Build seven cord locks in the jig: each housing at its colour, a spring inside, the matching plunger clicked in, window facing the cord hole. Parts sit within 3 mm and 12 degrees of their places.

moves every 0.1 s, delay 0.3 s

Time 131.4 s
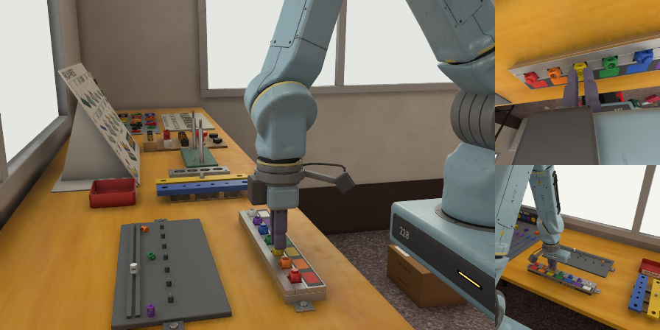C514 R508574417499600500480500598009e541451431

hold
R500499500
R500497500
hold
hold
hold
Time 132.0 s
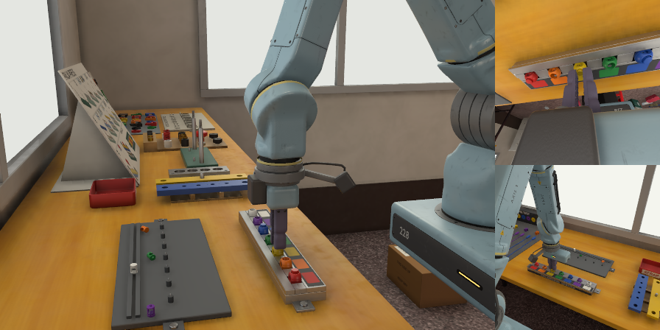C514 R508574417499600500480500598008e541451431

R500501500
R500502501
R499503501
R500502500500500500510
R500501500500500500507
R500500500
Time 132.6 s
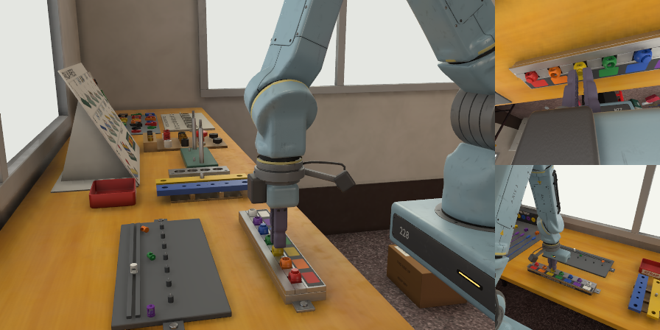C514 R508574417499600500480500598008e542451431

hold
hold
R500497499
R499494499500498500500
R491492497500490500500
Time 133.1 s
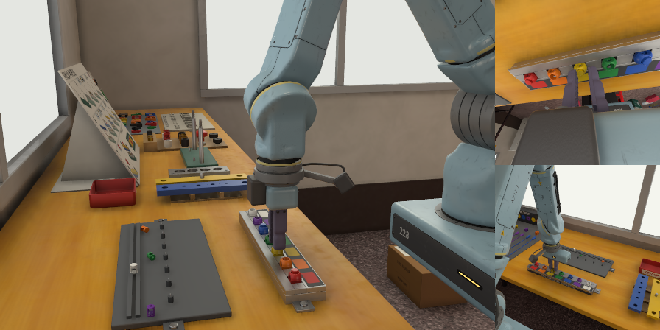C514 R508575417499600500480500598015e541451431

R479491496500480500500
R466493493500472500500
R457496491500468500500
R452499490500467500500
R451500491500467500500
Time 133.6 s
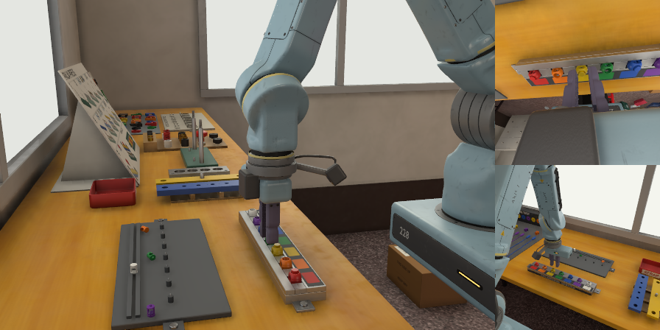C514 R503571416499600500465500594015e541451434

R450501491500466500500
R452503490500466500500
R456505491500466501500
R460506492499466501500
R470507494499470500500
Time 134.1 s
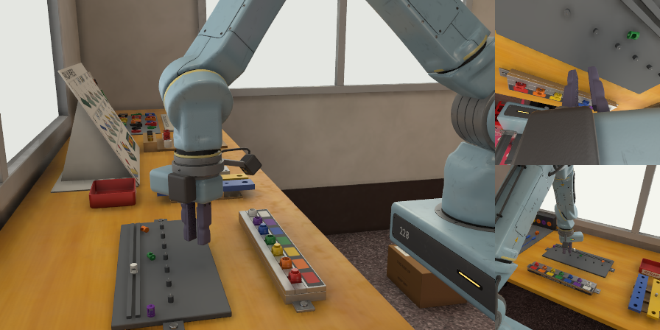C514 R475570411500600500414500550015e524464440

R481508496500476500500
R492505498500486501500
hold
R500500500
hold
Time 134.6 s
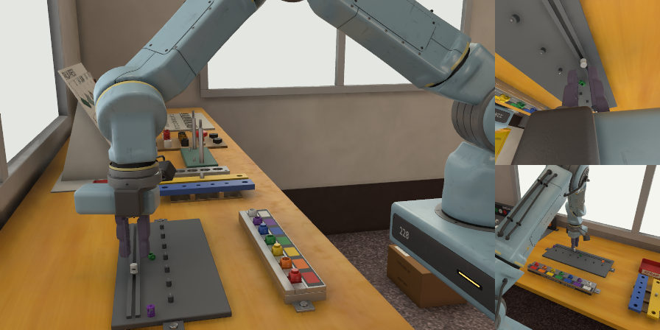C514 R459574408500600500400500499015e515476442

R500501500
R501504500
R501507500
R500507500
R500505500
R500503500
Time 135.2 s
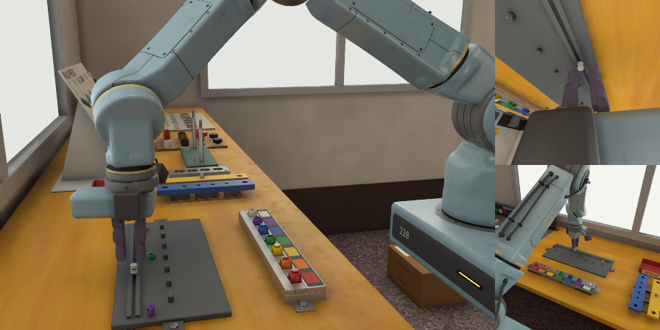C514 R459574408499600500400499497015e515476442

hold
hold
R500499500500500500485
hold
hold
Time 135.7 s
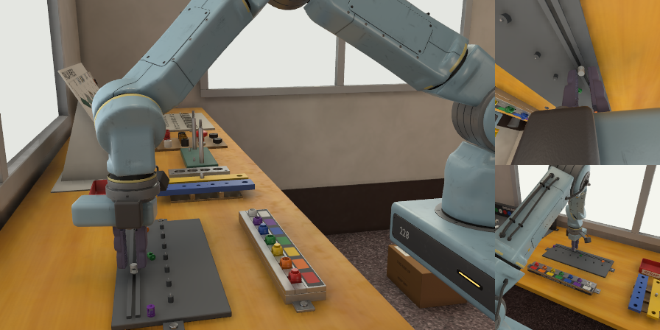C514 R459577408499600500400499497015e514477442

hold
hold
hold
R500497500
R501493501500501499500
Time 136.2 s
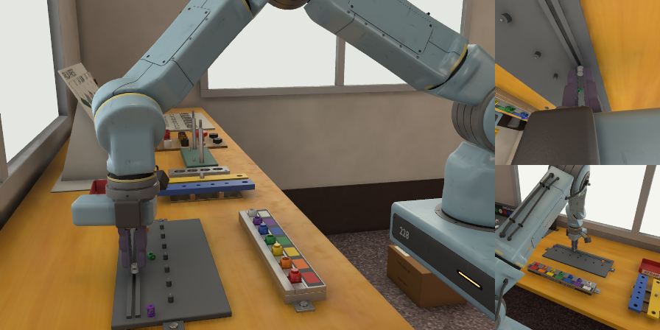C514 R459577408499600500400499497008e514477442

R505490507501507498500
R511490514501515498500
R519491524501520497500
R524492531502523496500e514481517
R526493535502524496500e515481517
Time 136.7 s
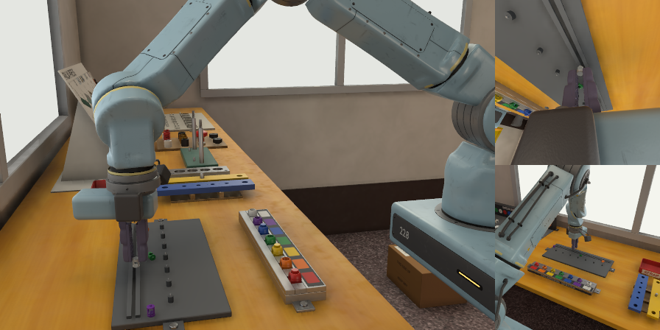C514 R460574409500600500400500502008e515475442

R527494536502524496500
R528495536503525496500
R527496536504525496500
R528497535504524496500
R528498536504524496500
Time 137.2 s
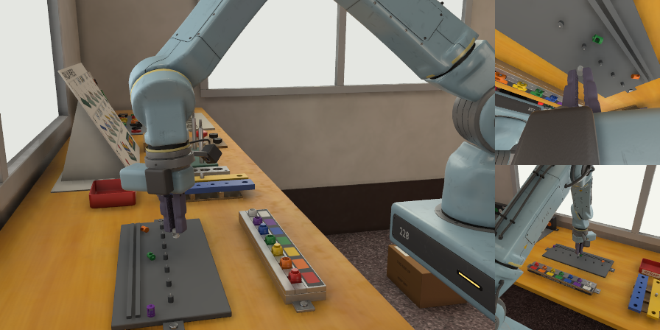C514 R472570425507600501410506543008e523465450

R527498536505524496500
R527499535505524496500
R526500533505524496500
R522502529506524496500
R516504520506520497500
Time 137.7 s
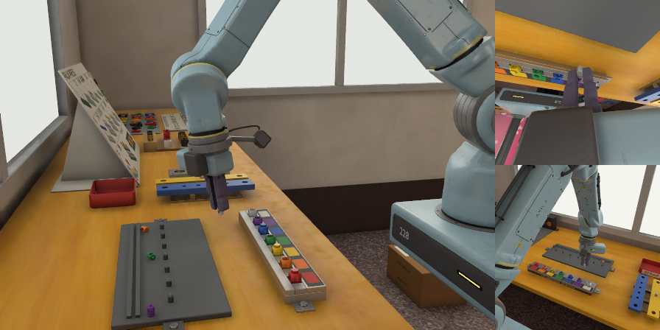C514 R489568446516599504443506582008e533456456

R511506513505516498500
R505506507503510499500
R501506502
R500504500
hold
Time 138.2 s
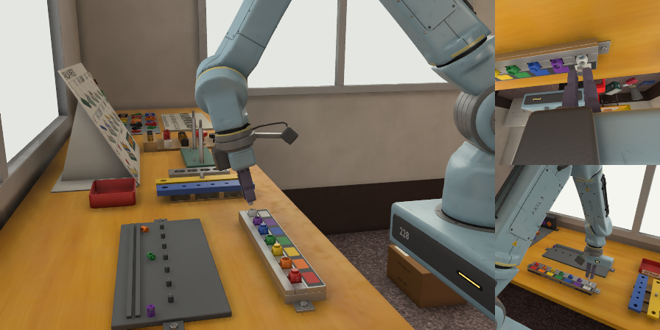C514 R498570458522597505476500597008e534454456

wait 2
R500501500
R500502499
R500502499499500500500
R500502500499500501500
R500502501499500505500
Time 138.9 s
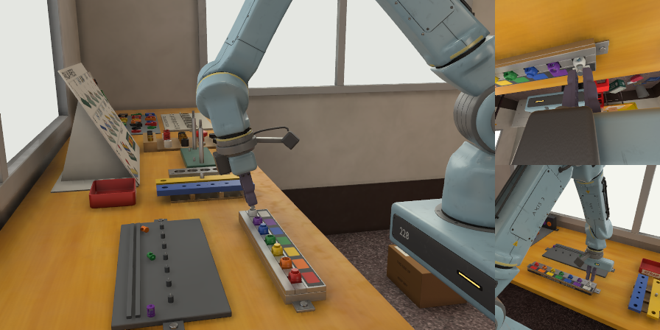C514 R499572458523597505479500598008e533456456

R500502500498500511500
R501501500497500515500
R502502500496500516500
R501503500497500511500
R500504500
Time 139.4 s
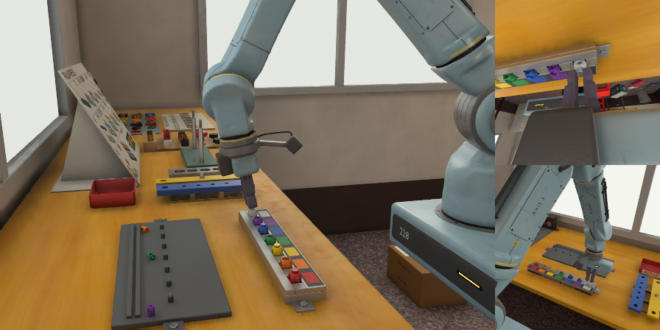C514 R499573458512599503479500598008e536453458

R500503500
hold
R500502500
hold
hold
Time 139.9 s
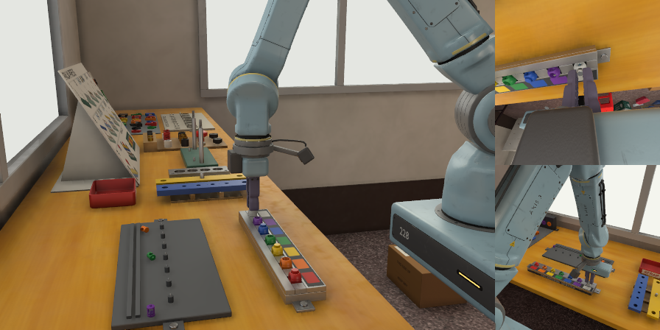C514 R499574458499600500479500598008e538452460

R500498500
R500494500
R500491500
R499491500
R494492501501500497500
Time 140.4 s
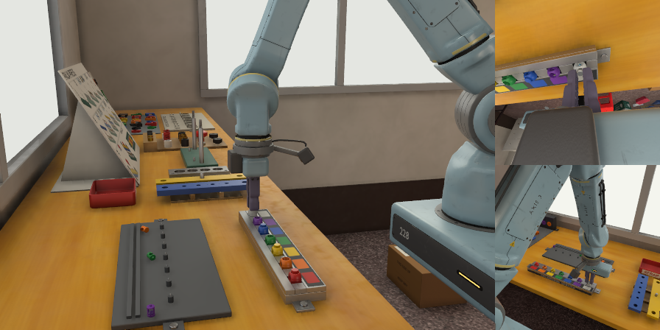C514 R499574458499600500479500598008e538452460

R487495503502500493500
R480498505502500490500
R478500505502500490500
R482501504502500491500
R488502503502500492500
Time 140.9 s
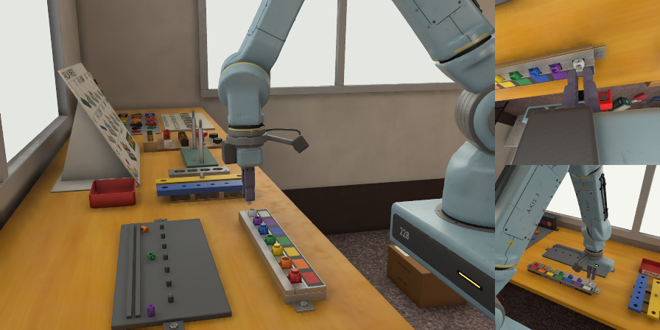C514 R495570459506600501479500598008e537453459

R494502502502500495500
hold
hold
hold
R492497495499500501500
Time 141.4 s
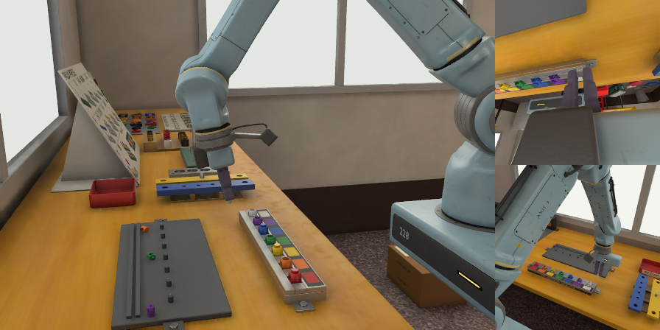C514 R488570461520598504479500598008e530458458

R484494490499500503500
R474495483499500504500
R466498478499500505500
R462501475499500505500
R462503475499500505500
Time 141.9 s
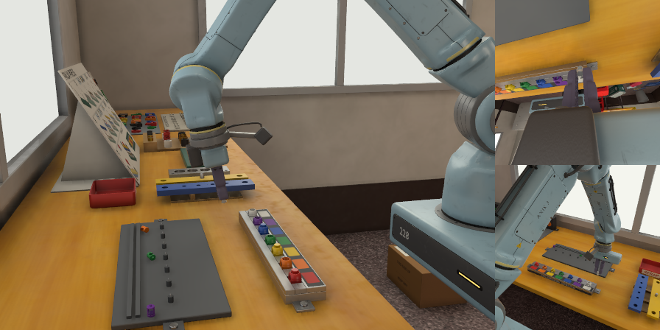C514 R485569459518598504479500598008e530458458

R463505475498500506500
R464506476498500506500
R466507478499500506500
R470509481499500505500
R478509486499500504500
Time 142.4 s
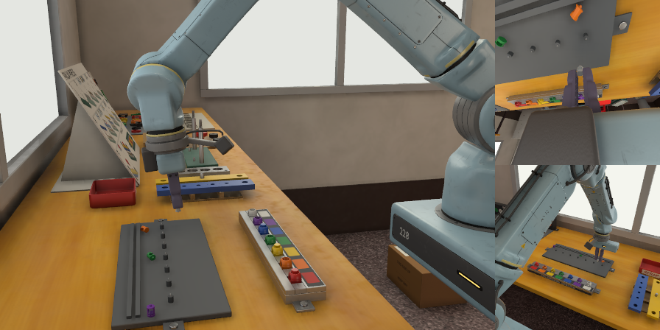C514 R465569446509600502479500598008e522466452

R487509491499500504500
R494508495
R498508499
R500506500
R500504500
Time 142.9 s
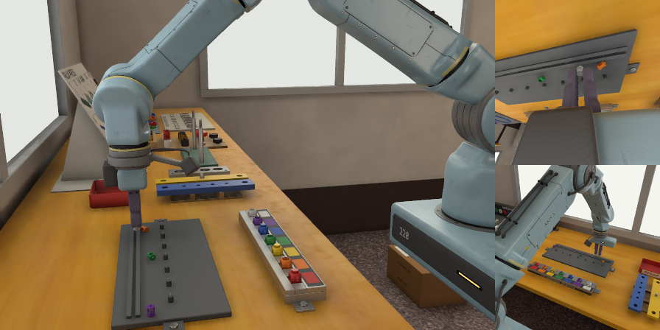C514 R451574437500600500479500598008e515475447

R500502500
hold
hold
R500500500500500500510
R500500500500500500507
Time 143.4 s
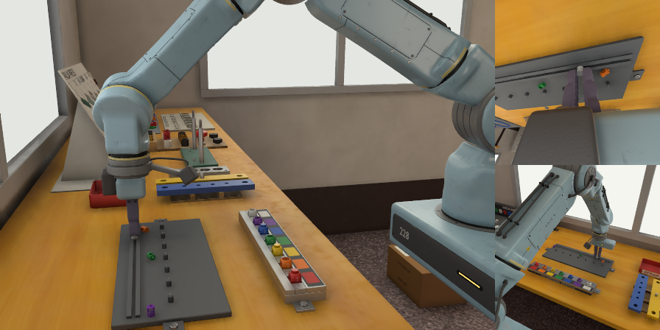C514 R451577437499600500479500598008e515476447

hold
hold
hold
R500496500
R502492500499502500506
R509490504495512499500
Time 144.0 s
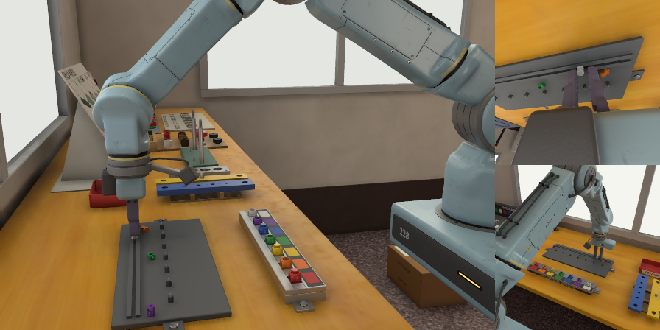C514 R451577437499600500479500598015e515476447

R518489509491522496500
R530490514487530494500
R540491518485536491500
R546492522485538488500
R547494521486537486500
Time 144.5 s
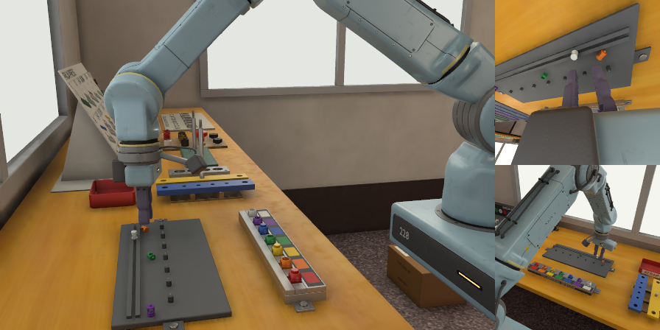C514 R459572440502599487508513599021e519469454

R546496520486536484500e519487535
R546498521486536481500
R542500520487534479500
R537502517488532477500
R528504513489528478500
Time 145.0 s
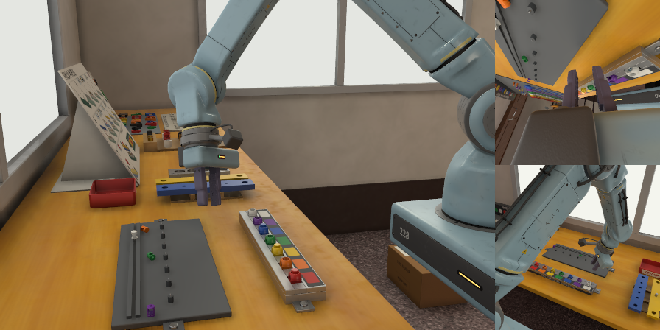C514 R484569451508590457574524563021e531460472

R518506508491522481500
R509505504495512489500
hold
hold
R500500500
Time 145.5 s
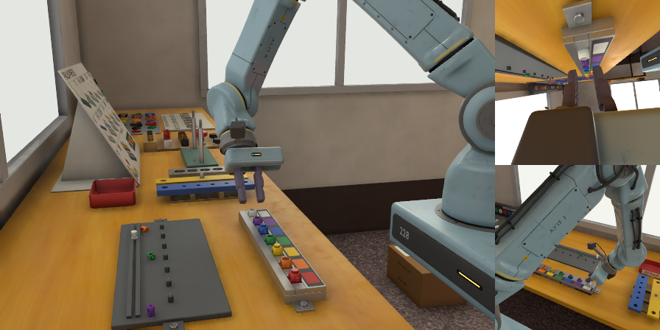C514 R497571457512577438598502522021e532462480

R500501500500500500500
R500504500
R500508500
R500511500
R501511500
R501507500
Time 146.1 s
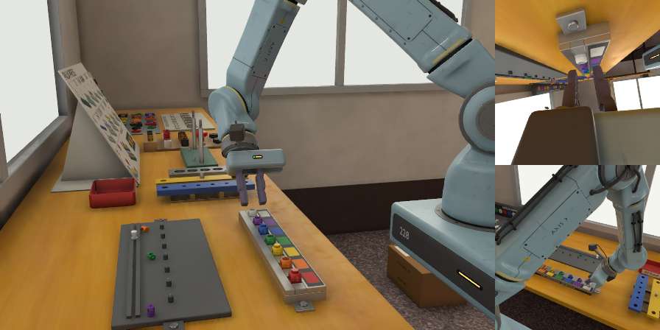C514 R497573457513577437598501521021e531464482

hold
hold
R500500500500500500490
hold
hold
R500500500500500500496
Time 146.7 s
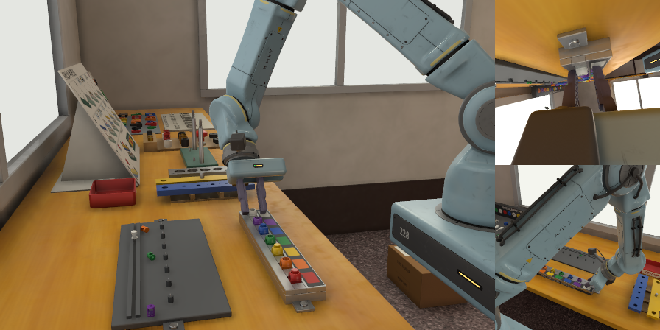C514 R497576457513577437598501521021e529466482

hold
R500500500500500500496
R500500500500500500504
hold
hold
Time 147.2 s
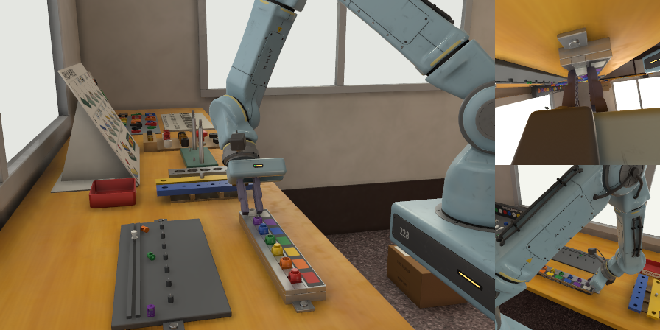C514 R497576457512577437598501521014e529466482

R500495500
R500489500
R500483500
R500481500497500499500
R500487501482500495500
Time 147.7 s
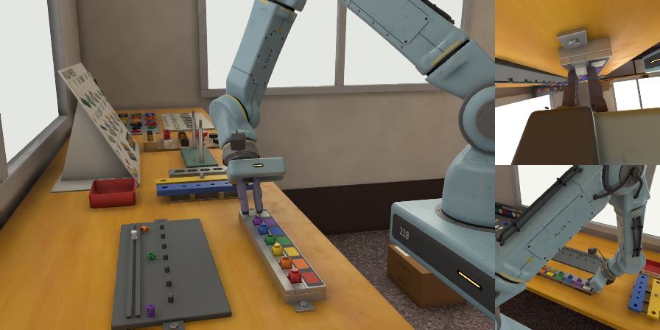C514 R497574457513577437598501521014e530464482

R499493502466500492500
R499490504457500491500
R500485503461500492500
R500497501492500499500
R500512498524500506500e502472470
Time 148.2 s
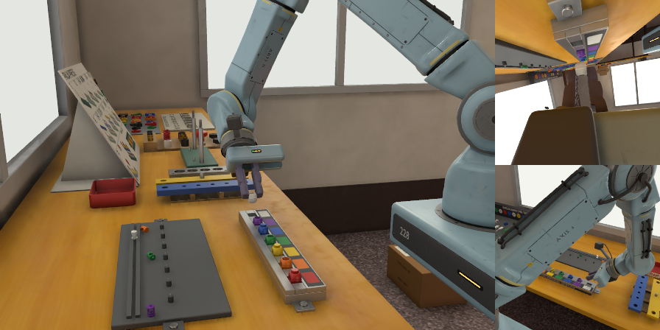C514 R497567458518551416598500521014e530475498

R501512495540500509500e508450445
R500506499541500509500
R500500500526500506500
hold
hold
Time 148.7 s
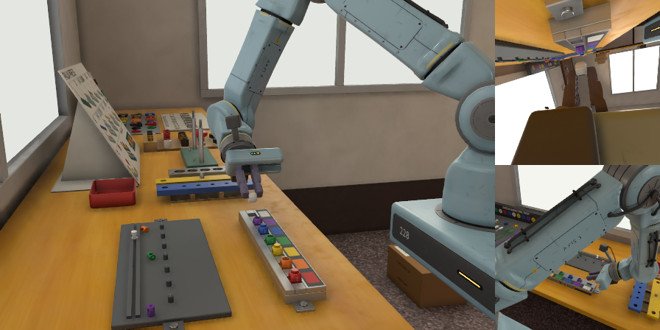C514 R497568457515566426598501521014e532464484

hold
hold
hold
R500510500
R500518500
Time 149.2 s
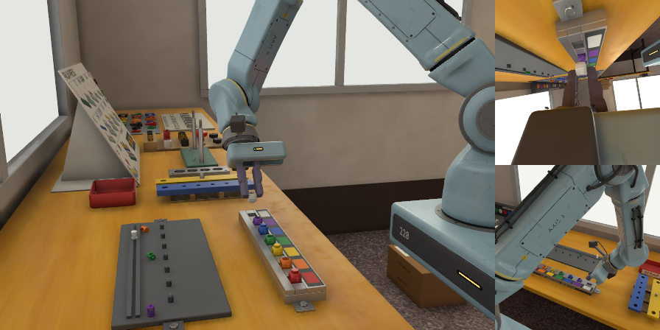C514 R497568457513577437598501521014e533461480

R500517500
R501510500501500500500
R500506500
R500504500
R500503500
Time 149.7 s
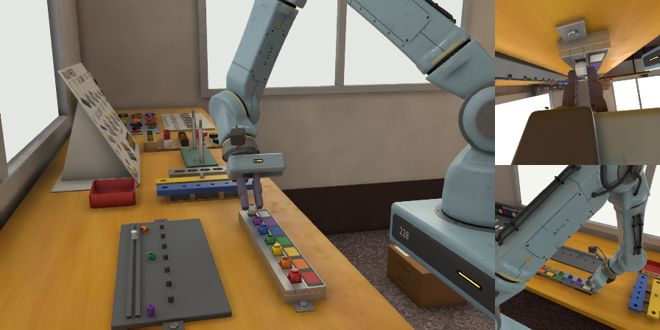C514 R497574457513576437598501521014e530465482

R500501500
hold
hold
R500500500500500500510
R500500500500500500506
hold
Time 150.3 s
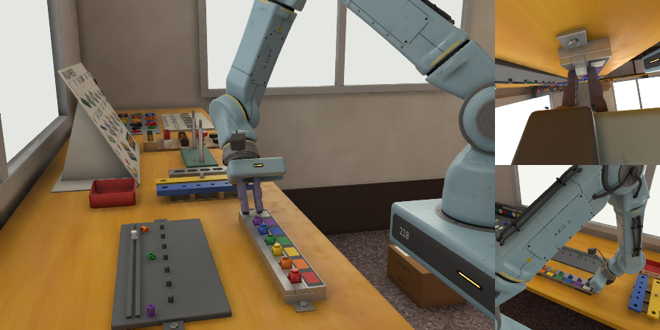C514 R497576457513577437598501521014e529466482

hold
R500499500
R500494500
R499489500
R499490500
R500494500
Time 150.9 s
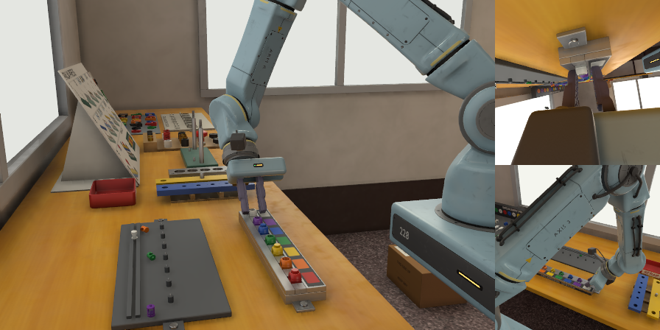C514 R497576457513577437598501521020e529466482

R500497500
hold
hold
hold
R491496496503491508496
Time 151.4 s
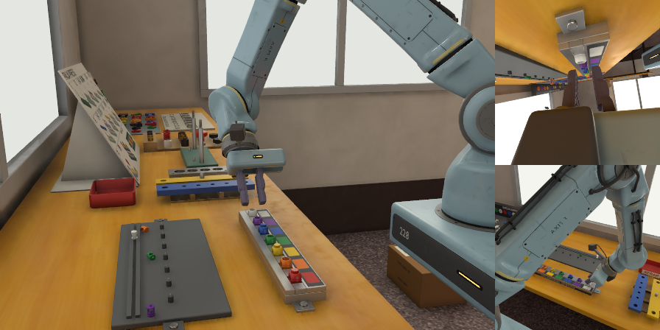C514 R497572457513577437598501521020e531463481

R480493491507481516500
R468494484509473521500
R459497481511468523500
R455500479512465522500
R455501479513464520500
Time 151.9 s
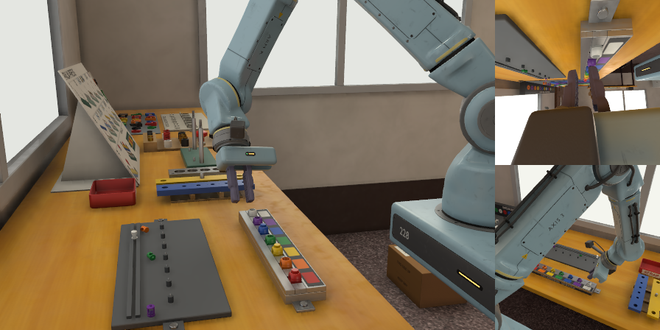C514 R489569454511584448587517545016e531461475

R454503479514463517500
R454504479514462515500
R457507480514461513500
R463508483515462511500
R473508488514466508500
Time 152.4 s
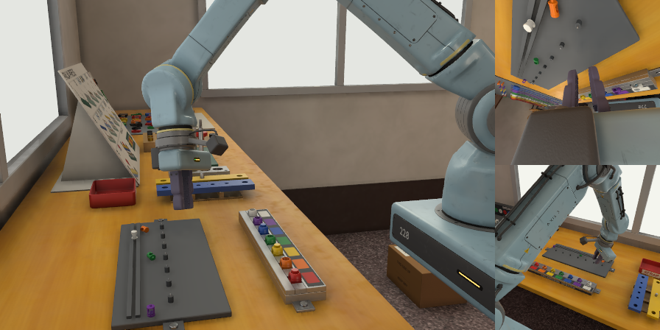C514 R467570444506596473536523590016e524465463

R483508492512471505500
R492506497507483502500
hold
hold
hold
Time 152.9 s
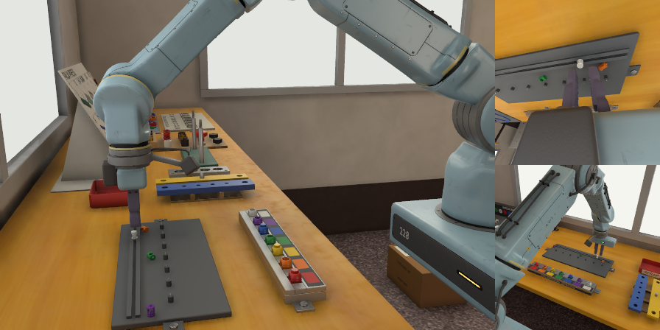C514 R451574437500600500473500596016e515475448

R500504500500501500500
R500507501500502500500
R500507501
R500505500
R500503500
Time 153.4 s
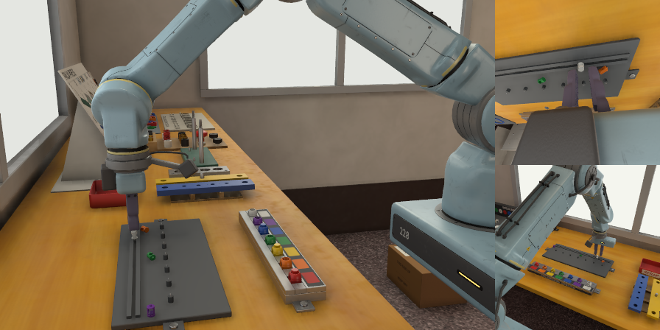C514 R451575437500600500473500596016e515475448

hold
R500503500500500500484
hold
hold
hold
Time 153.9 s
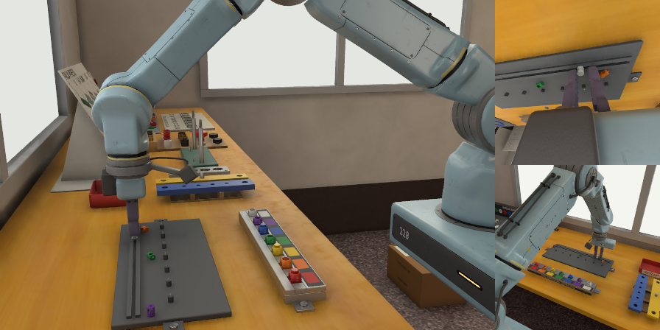C514 R451577437500600500474500597016e514476448

hold
hold
R500496500
R502492501
R509489504500501499500
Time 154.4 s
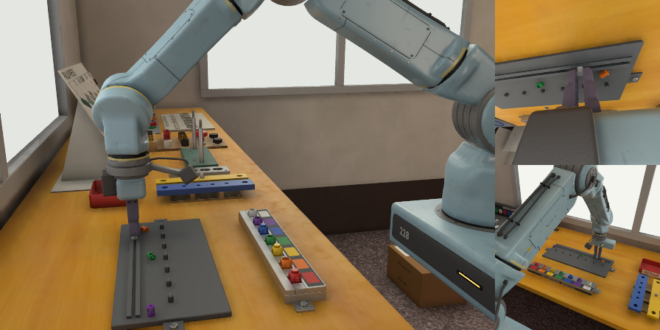C514 R451577437500600500474500597008e514476448

R519489509501501497500
R532489515501501495500
R542490519501501494500
R548492522502501493500
R547494521502501494500
